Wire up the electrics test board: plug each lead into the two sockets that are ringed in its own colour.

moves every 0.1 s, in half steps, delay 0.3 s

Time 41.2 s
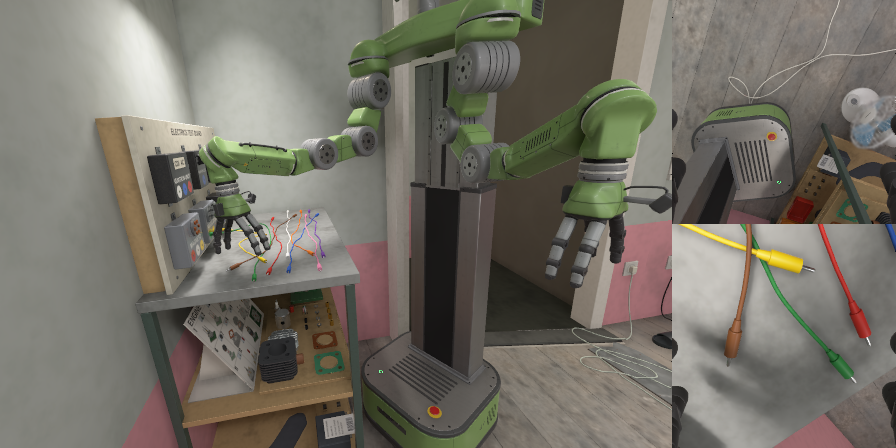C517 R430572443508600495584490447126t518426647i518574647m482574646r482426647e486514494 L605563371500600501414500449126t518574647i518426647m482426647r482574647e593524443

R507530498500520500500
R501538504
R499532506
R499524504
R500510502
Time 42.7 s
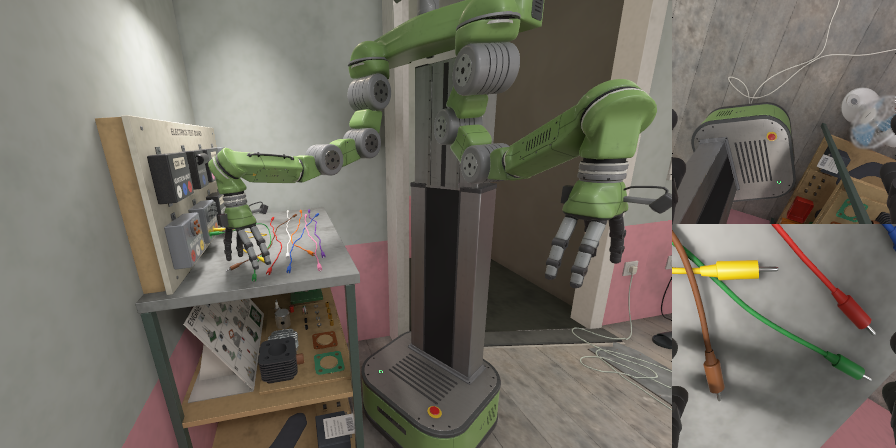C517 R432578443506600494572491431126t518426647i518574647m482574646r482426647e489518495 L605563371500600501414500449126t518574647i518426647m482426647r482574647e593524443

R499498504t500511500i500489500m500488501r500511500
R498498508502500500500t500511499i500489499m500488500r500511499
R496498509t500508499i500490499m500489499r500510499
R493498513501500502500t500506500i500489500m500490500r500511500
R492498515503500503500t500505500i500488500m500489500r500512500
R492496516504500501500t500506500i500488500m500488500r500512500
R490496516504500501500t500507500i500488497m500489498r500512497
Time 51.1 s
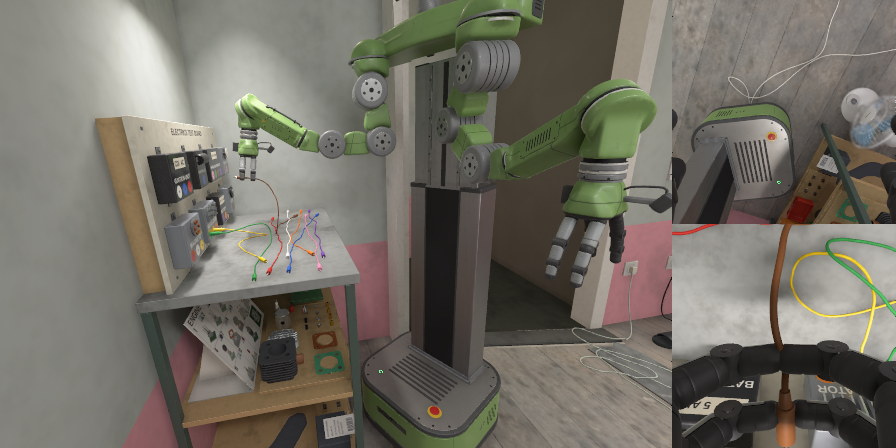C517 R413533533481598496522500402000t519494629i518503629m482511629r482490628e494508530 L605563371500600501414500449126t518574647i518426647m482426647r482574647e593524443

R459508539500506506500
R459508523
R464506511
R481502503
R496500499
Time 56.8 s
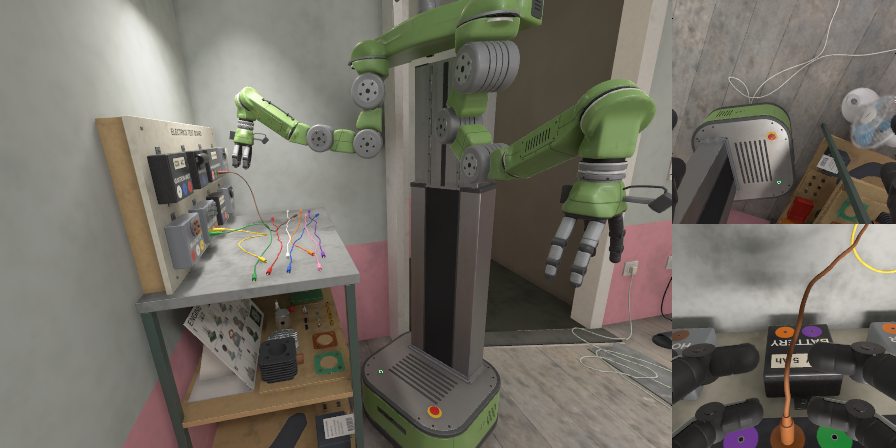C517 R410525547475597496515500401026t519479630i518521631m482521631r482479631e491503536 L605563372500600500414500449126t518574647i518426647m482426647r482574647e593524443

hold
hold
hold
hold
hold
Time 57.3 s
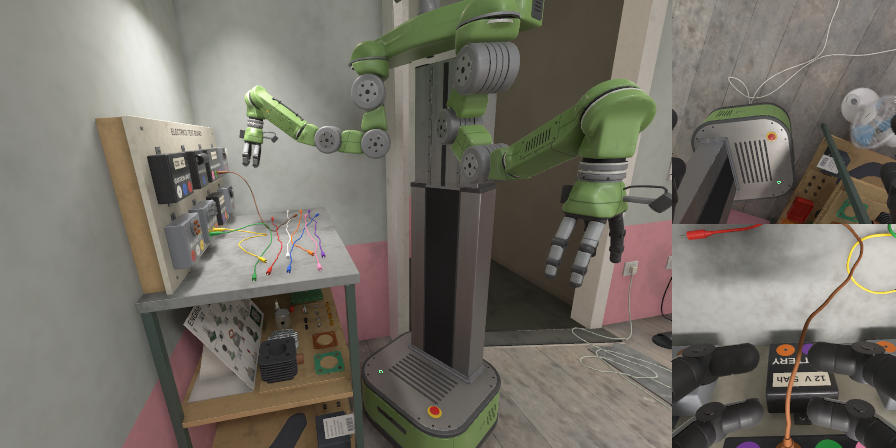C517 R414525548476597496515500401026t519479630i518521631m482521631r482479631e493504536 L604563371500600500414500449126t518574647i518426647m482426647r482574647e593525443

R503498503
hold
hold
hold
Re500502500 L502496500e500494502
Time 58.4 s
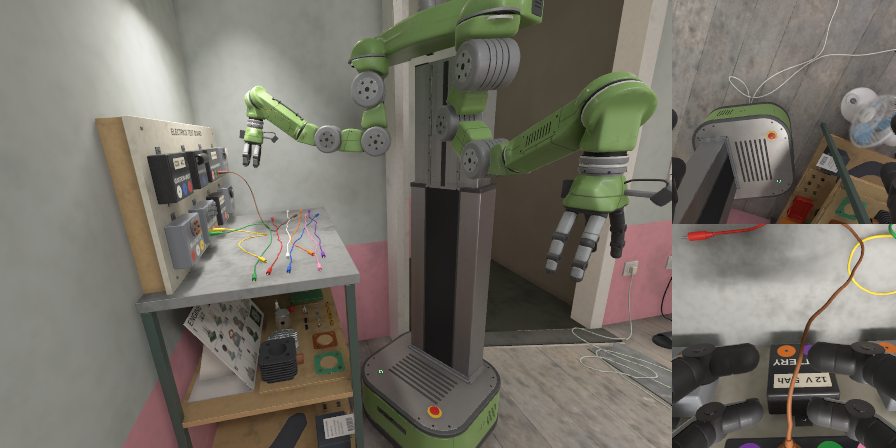C517 R414525548476597496515500401026t519479630i518521631m482521631r482479631e494503536 L604558371500600500414500449126t518574647i518426647m482426647r482574647e593520443

Re502496499 Le502490500
hold
R504498501
hold
hold
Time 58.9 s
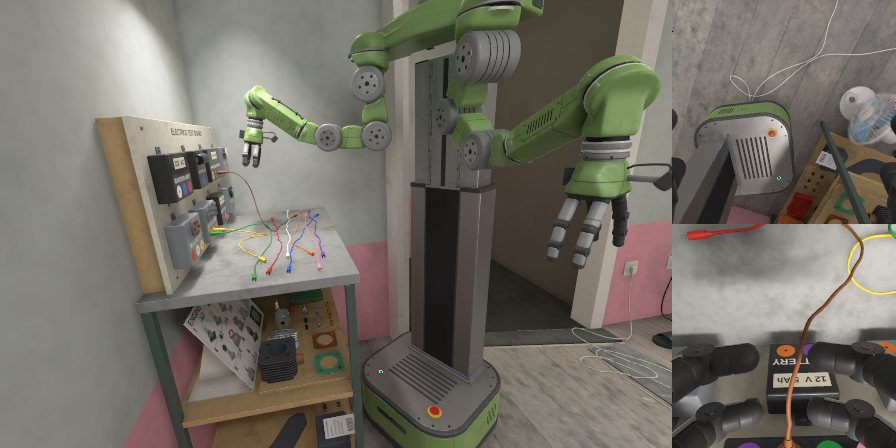C517 R414525548476597496515500401026t519479630i518521631m482521631r482479631e494502536 L604555371500600501414500449126t518574647i518426647m482426647r482574647e593516443

R509504480502484500500
R517512459504468501500
R521516441506458500500
R523518434506452500500 L504500501
R522520429506448500500
R522522429506446500500
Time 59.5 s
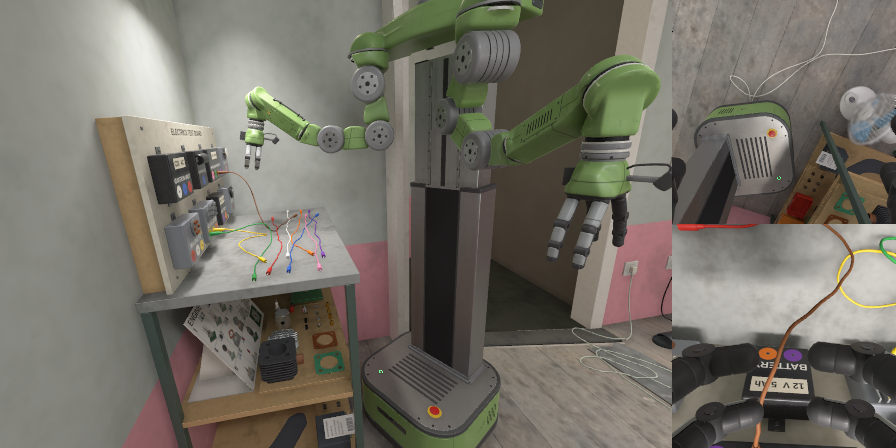C517 R417527540477597494534503406026t519479630i518521631m482521631r482479631e497505533 L604555371500600500414500449126t518574647i518426647m482426647r482574647e593516443

R523522427506446501500
R523522427506448501500
R521520427506448500500
R521520425506446500500
R519520424506446500500
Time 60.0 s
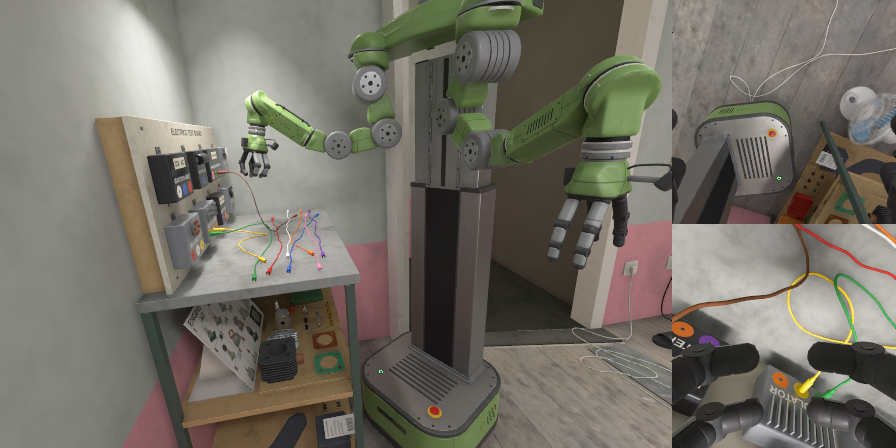C517 R423534518481598490578509438026t519479630i518521631m482521631r482479631e502510528 L605555371500600500414500449126t518574647i518426647m482426647r482574647e593516443

R519520424506448500500e505504479
R519520424506448500500e504500478
R519522424506446500500e502500478
R518520422506448501500e500502477
R518520422506448501500e498500475
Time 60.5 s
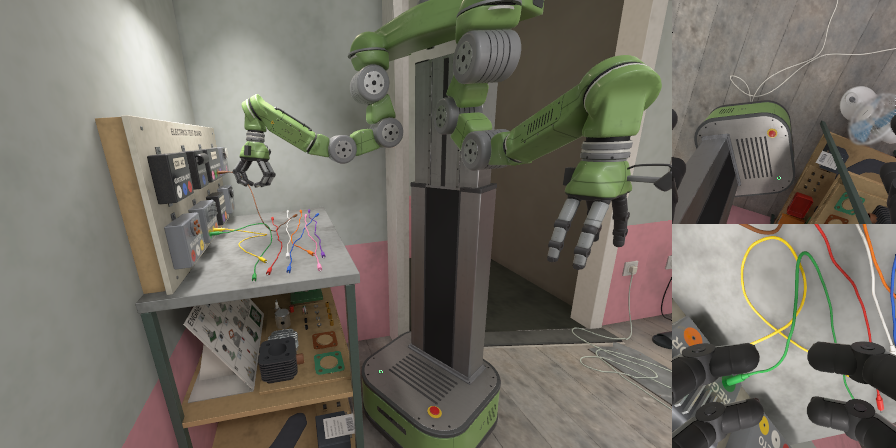C517 R428540496487599489598512485026t519479630i518521631m482521631r482479631e503512522 L605555371500600501414500449126t518574647i518426647m482426647r482574647e593516443

R516530428506446500500e496506476
R512540435506446501500
R508556446506448501500
R503566455506448501500
R502574461506448500500
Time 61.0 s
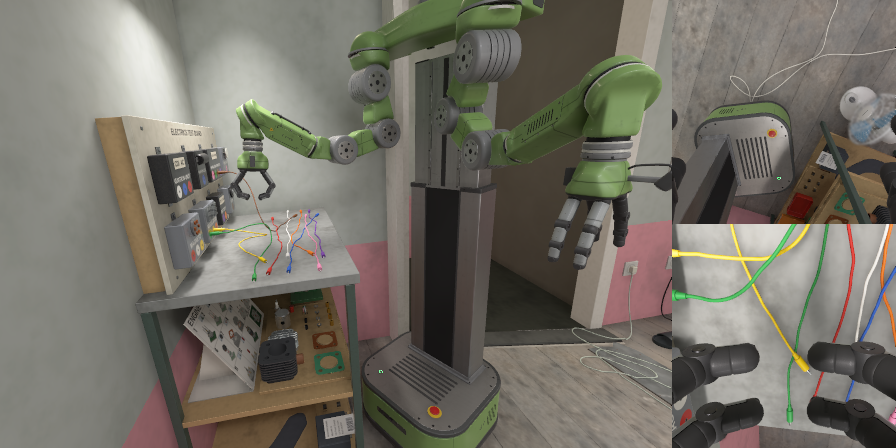C517 R432549476491599490593511536026t519479630i518521631m482521631r482479631e502514515 L605555371500600500414500449126t518574647i518426647m482426647r482574647e593516443

R502576461506448501500
R503572464504452501500
R504564468504458501500
R504554474504470501500
R503544480501482502500
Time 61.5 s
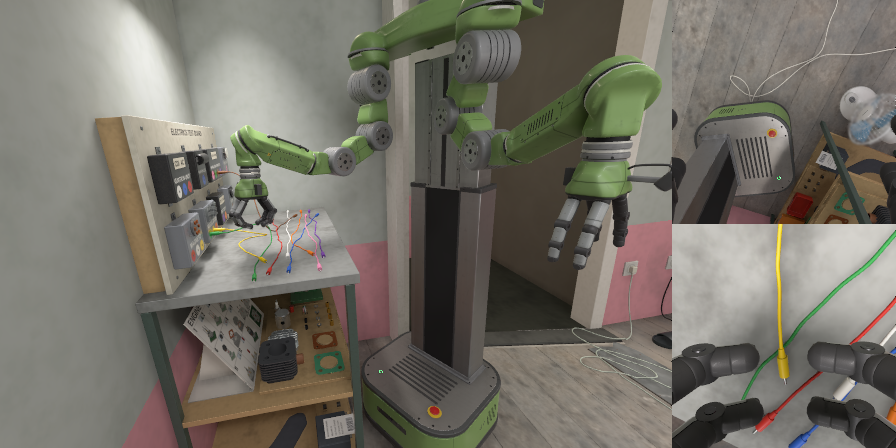C517 R433569465496600494566507575026t519479630i518521631m482521631r482479631e499523509 L605555371500600501414500449126t518574647i518426647m482426647r482574647e593516443

R502524490500492502500
R502506499
hold
hold
hold
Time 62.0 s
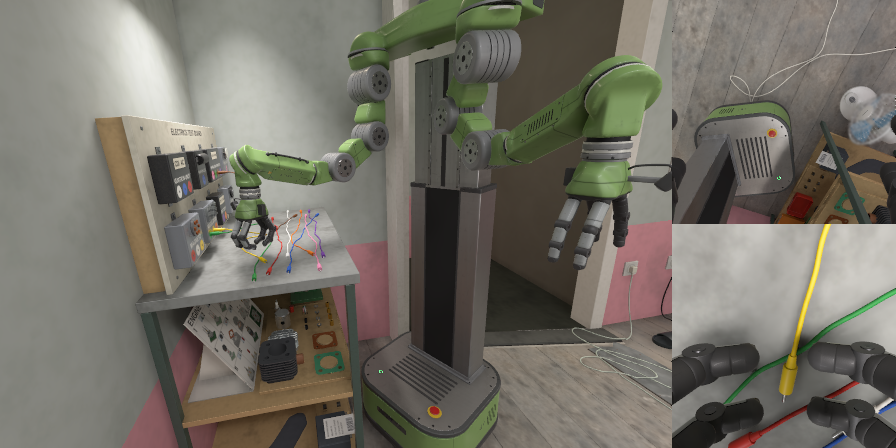C517 R433577461496600495556506582026t519479630i518521631m482521631r482479631e499526507 L605555371500600501414500449126t518574647i518426647m482426647r482574647e593516443

hold
R500500502
R498500501
hold
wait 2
R505514505505512495500
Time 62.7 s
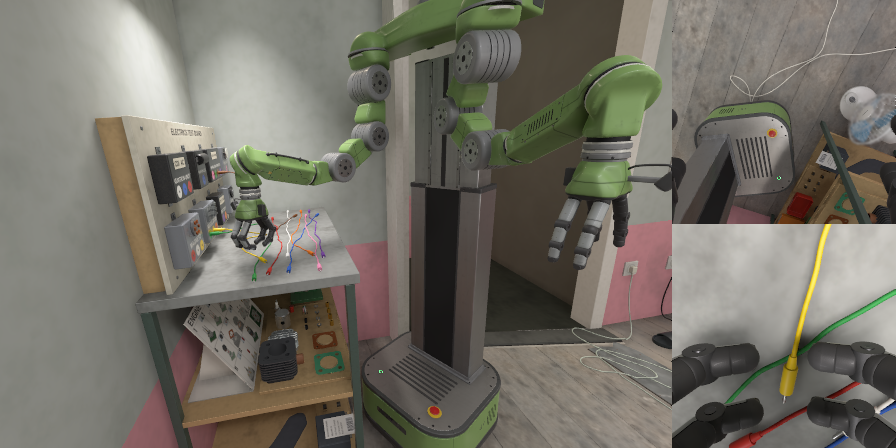C517 R433577461496600495557507582026t519479630i518521631m482521631r482479631e499526507 L605555371500600501414500449126t518574647i518426647m482426647r482574647e593516443

R506530508511522490500
R504538507511524490500
R503536505508520494500
R503530505
R503522503
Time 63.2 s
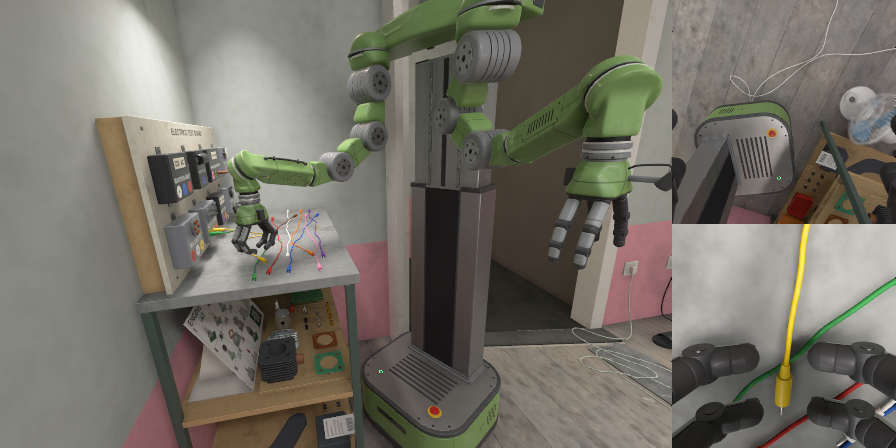C517 R434583463501600501567499574026t519479630i518521631m482521631r482479631e497526506 L605555371500600501414500449126t518574647i518426647m482426647r482574647e593516443

R501510502500500500500
hold
R501502502
hold
hold
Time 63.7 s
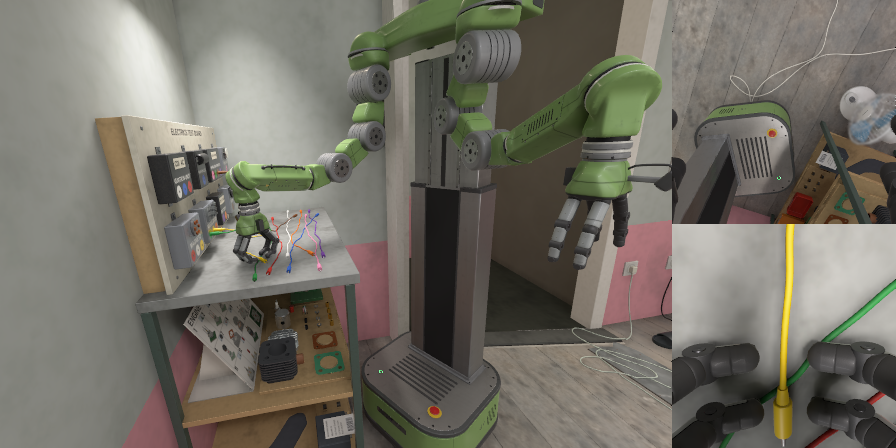C517 R434588463503600502570496571026t519479630i518521631m482521631r482480630e496526505 L605555371500600500414500449126t518574647i518426647m482426647r482574647e593516443

R501500502
Rt500501500i500498500m500497500r500502501
R502500500t500504500i500495500m500495500r500504500
R504502501i500495500m500495500r500505500
R504502501t500504500i500495500m500495500r500505500
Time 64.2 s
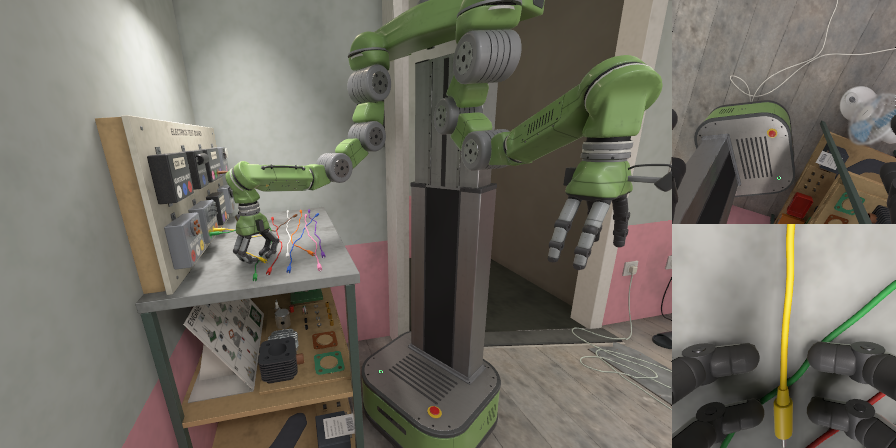C517 R434588463503600502570496571025t519480630i518521631m482521631r482480630e496526505 L605555371500600501414500449126t518574647i518426647m482426647r482574647e593516443

Rt500503500i500495500m500495500r500505500
Rt500503500i500495500m500495500r500505500
Rt500503500i500495500m500495500r500505500
Rt500503500i500495500m500500499r500505500
Rt500504500i500495500m500501500r500499500
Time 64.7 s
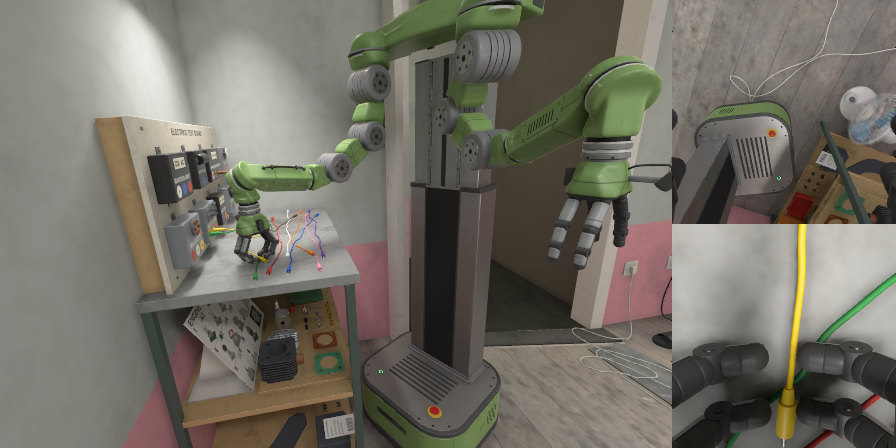C517 R434588463503600502570497571012t519485631i518514631m482513631r482485630e496526505 L605555371500600501414500449126t518574647i518426647m482426647r482574647e593516443

Rt500504500i500495500r500499500
Rt500504500i500494500r500499500
Rt500504500i500494500
Rt500504499i500494499
Rt500505499i500498499
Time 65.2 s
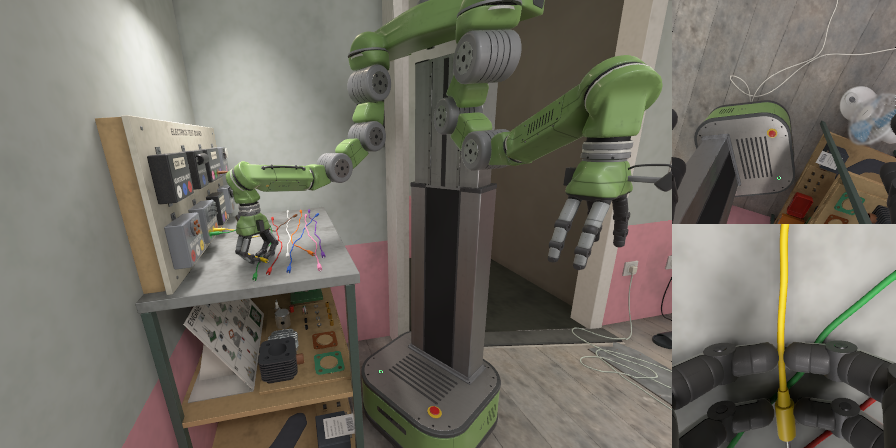C517 R434588463503600502570496571000t519491631i518506632m482513631r482486630e496526505 L605555371500600501414500449126t518574647i518426647m482426647r482574647e593516443

Rt500507495i500488492m500489495r500510496
Rt500514489i500478482m500479486r500520488
Rt500520483i500470472m500473478r500528479
Ri500471474m500475480r500527480
Rm500475481r500526481
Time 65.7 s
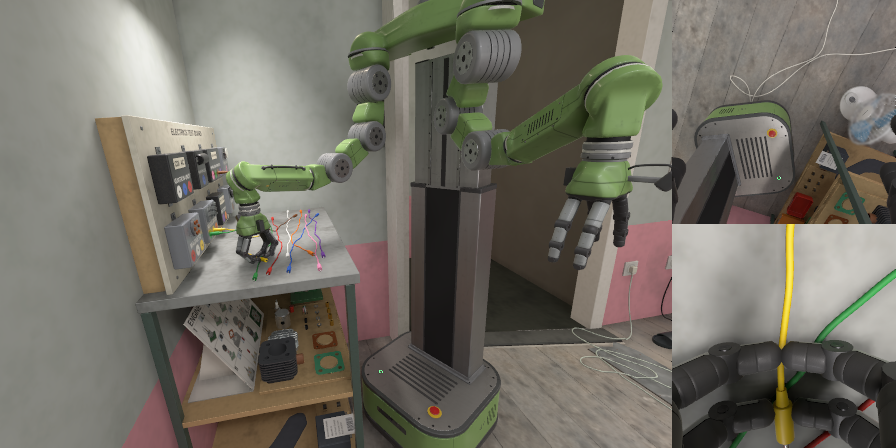C517 R434588463503600502570496571000t519493631i518505631m482509629r482488629e496526505 L605555371500600501414500449126t518574647i518426647m482426647r482574647e593516443

Rt499518485i500471475r500525482
hold
hold
Rt500517487i500473477
R501494502
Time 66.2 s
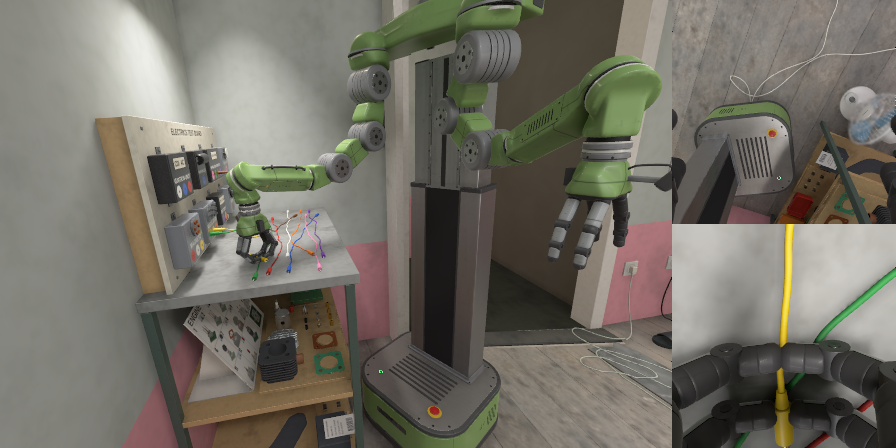C517 R434588463503600503570496571000t518494629i518503630m482509629r482489629e496526505 L605555371500600501414500449126t518574647i518426647m482426647r482574647e593516443

R501488502i500473476
R500478500
R500468500
R501460502e497494497
R501454502e497492497
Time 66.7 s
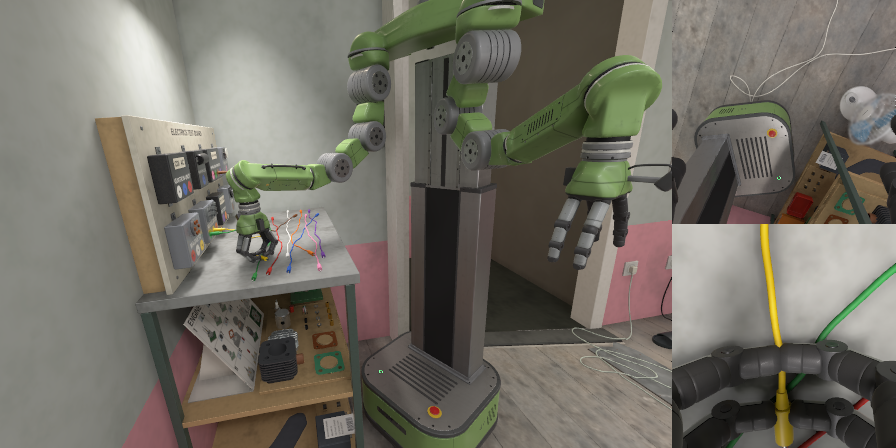C517 R434585463503600502570496571000t518494630i518503630m482509629r482489629e496526505 L605555371500600501414500449126t518574647i518426647m482426647r482574647e593516443

R500468502
hold
hold
hold
R500494502498516501500
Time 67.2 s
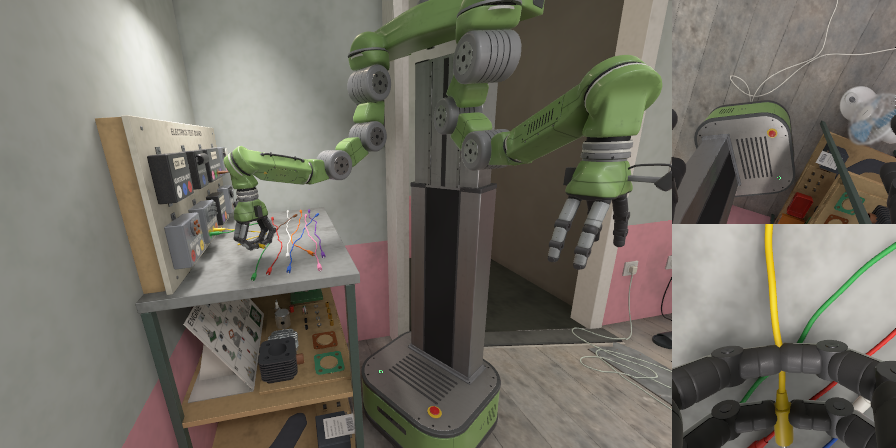C517 R434577463503600502570497571000t518494630i518503630m482509629r482489629e496524505 L605555371500600501414500449126t518574647i518426647m482426647r482574647e593516443

R497488503496532501500
R493486504495542503500
R490484506495548503500
R491482504493552502500
R491484502493552502500
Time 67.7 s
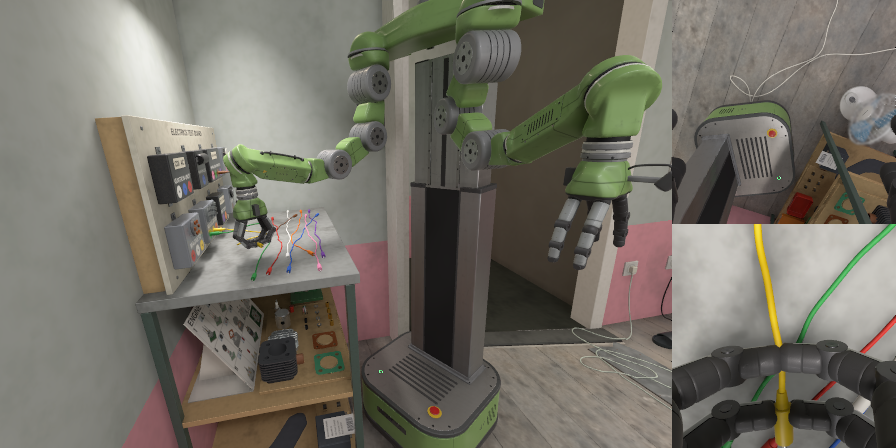C517 R433575463501600499586499552000t518494629i518503630m482509629r482489629e496523506 L605555371500600501414500449126t518574647i518426647m482426647r482574647e593516443

R491484502493552504500
R491486502495554505500
R492488500493554502500
R490490498493552502500
R490496499493552504500
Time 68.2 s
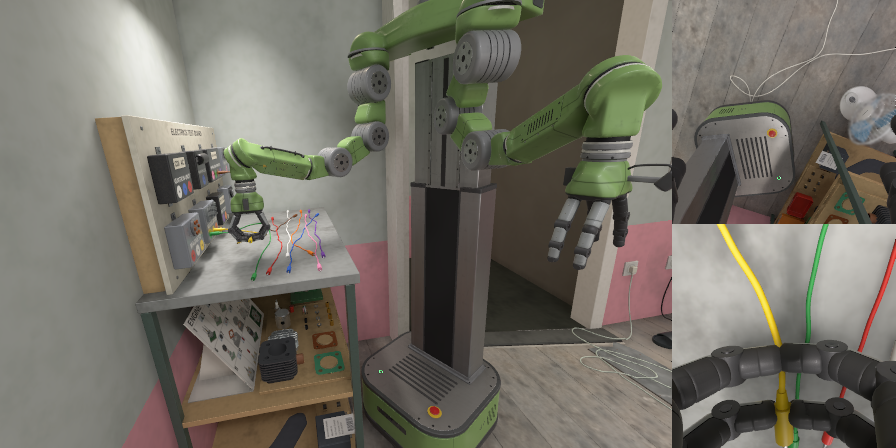C517 R430571463496600494600504504000t518494629i518503630m482509629r482489629e497522507 L605555371500600501414500449126t518574647i518426647m482426647r482574647e593516443

R490498498495554505500
R488500497495554503500
R489504495493552502500
R487506495493552504500
R487508493493554504500
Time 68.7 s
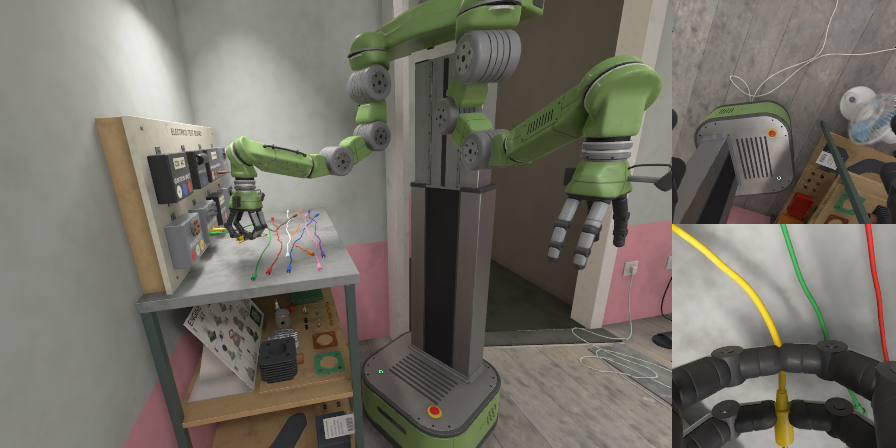C517 R426571462489599491589506455000t518494629i518503630m482509629r482489629e498521508 L605555371500600501414500449126t518574647i518426647m482426647r482574647e593516443

R485508492493554504500
R484508492493552504500
R484508492493552504500
R484510492493552504500
R484508492493550504500
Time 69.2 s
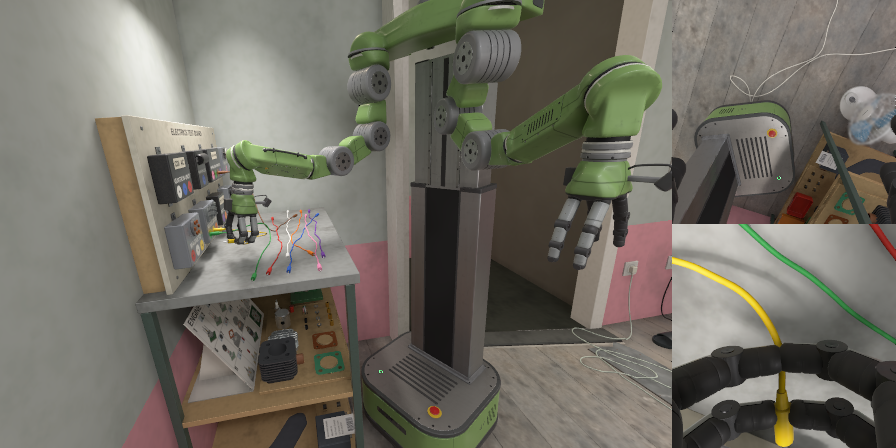C517 R422573460482598492560504420000t518494629i518503630m482509629r482489629e497521507 L605555371500600501414500449126t518574647i518426647m482426647r482574647e593516443

R484506492495546503500
R481508493496536501500
R477506492495526503500
R486504497
R496500501500504500500
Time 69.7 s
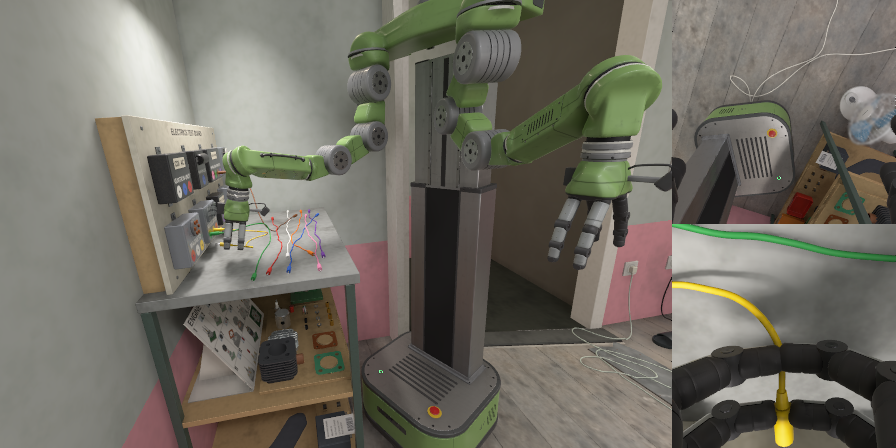C517 R416576457477597496517500402000t518494629i518503630m482509629r482489629e495519504 L605555371500600501414500449126t518574647i518426647m482426647r482574647e593516443

R501498502500500500500
hold
hold
hold
hold
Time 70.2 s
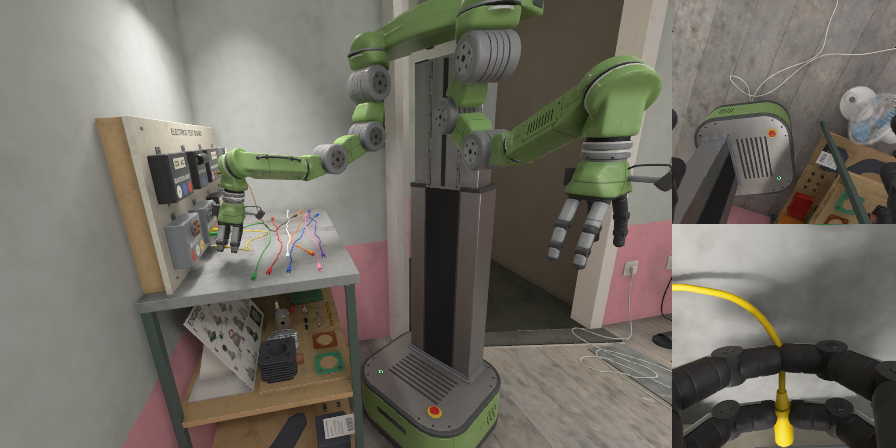C517 R415576457476597497514500401000t518494629i518503630m482509629r482489629e493519503 L605555371500600501414500449126t518574647i518426647m482426647r482574647e593516443

R488496499500502500500
R476494496
R476492496
R485494500
R491496502
R494496500
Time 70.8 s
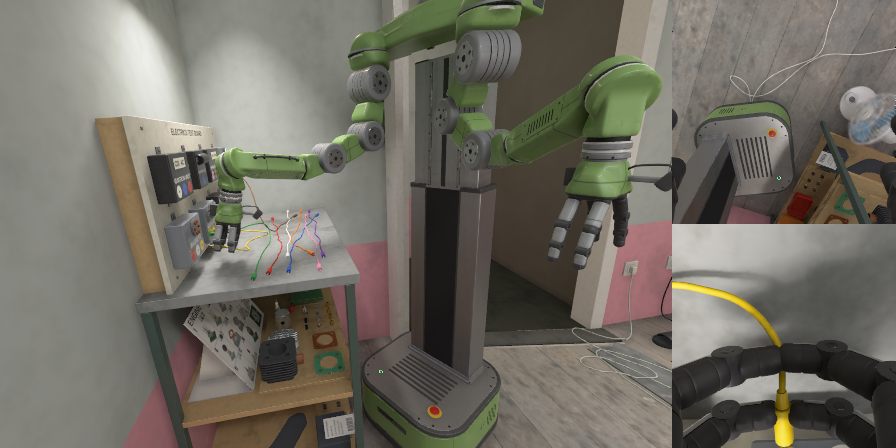C517 R412576456476597497513500401000t518494629i518503630m482509629r482489629e490517501 L605555371500600501414500449126t518574647i518426647m482426647r482574647e593516443

R494496500
R494498500
R494498500
R492496500500500502500
R489490501
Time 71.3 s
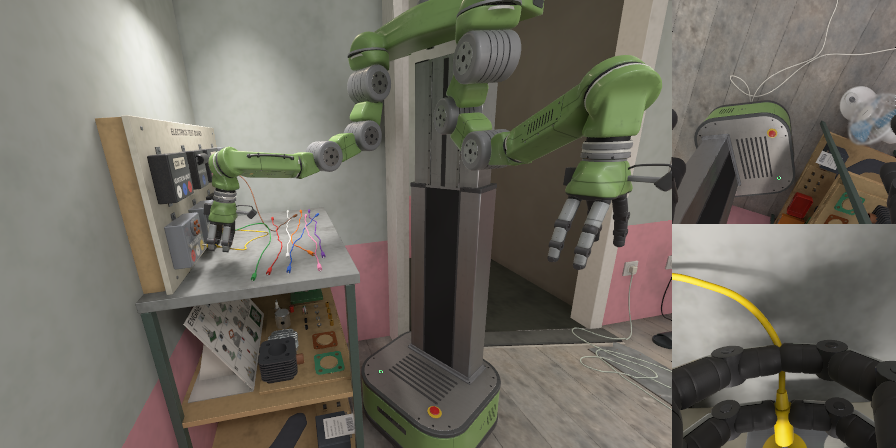C517 R409575455476597497513500401000t518494629i518503630m482509629r482489629e488516500 L605555371500600500414500449126t518574647i518426647m482426647r482574647e593516443

R485486500
R484482500
R482480499
R476480498
R476482498
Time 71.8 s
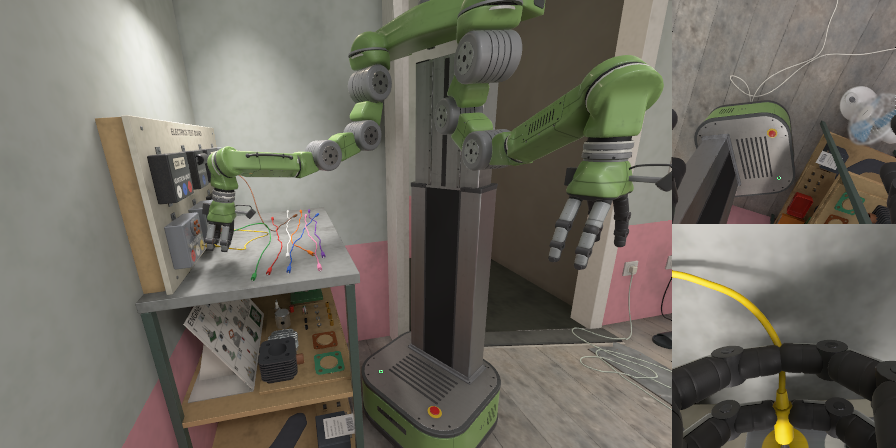C517 R408574455476597497513500401000t518494629i518503630m482509629r482489629e487515500 L605555371500600501414500449126t518574647i518426647m482426647r482574647e593516443

R476484498r500526481
R474484497
hold
hold
hold
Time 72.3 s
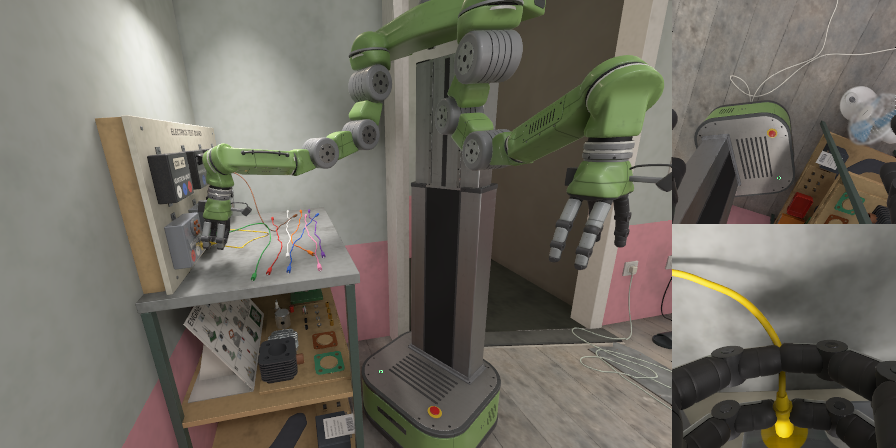C517 R406573455477597497513501401000t518494629i518503630m482510630r482488629e484513499 L605555371500600501414500449126t518574647i518426647m482426647r482574647e593516443

R492492500r500526481
R500496500t501510492i500482485m500482487r500519488
R502498500t501497498i500501495m500497496r500504496
Rt500487502i500516500m500509501r500493501
Rt500485503i500519501m500511501r500490501
